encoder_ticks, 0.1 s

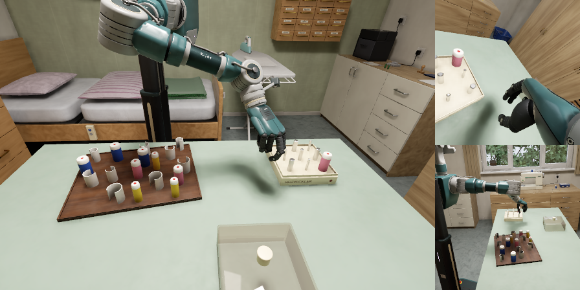R joints 74 81 -96 106 41 -60 86, 498 -448 130, 1 -1 -100, 75 -67 1, 31, tips 15 24 124, 23 70 126, 6 70 125, -10 40 66, -21 39 60. Torso joints 762. Base. Camera 473 -997 487, -19 82 -54, 97 24 3
2891,2971,952,3249,2509,1361,3025,31,15,24,124,23,70,126,6,70,125,-10,40,66,-21,39,60,762,0,0,2048

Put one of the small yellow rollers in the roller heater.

2865,3069,950,3311,2494,1401,3016,31,15,24,124,23,70,126,6,69,125,-10,40,66,-22,39,59,762,0,0,2048
